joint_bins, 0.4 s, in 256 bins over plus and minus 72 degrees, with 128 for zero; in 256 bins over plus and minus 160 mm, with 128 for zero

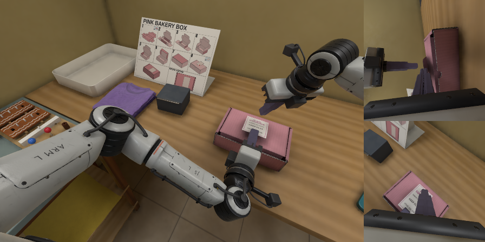R joints 76 34 -71 86 66 -79 29, 621 -153 985, 39 14 -91, 33 -94 0, 0. L joints 68 -1 -115 92 -18 -84 22, 538 -125 953, 95 -27 -14, -14 3 -99, 0. Torso joints 405. Base. Head 13 46. Camera 148 19 1375, 67 16 -72, 23 -97 0

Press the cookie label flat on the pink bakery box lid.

122 127 124 126 123 136 129 0 132 129 133 132 145 132 121 0 128 128 128 128 128 128
